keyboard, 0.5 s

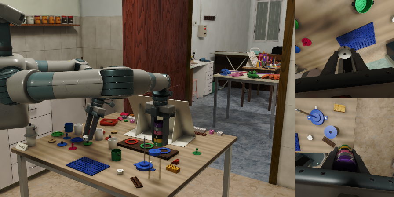R 55 485 1275, 0 100 0, 75 0 -66, 47. L -315 573 1571, -28 94 -20, 60 0 -80, 46. Base. Camera 710, 0 23 97, 100 -1 0

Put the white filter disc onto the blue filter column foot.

R> x10 L> d108 r36 s31 q14 x10
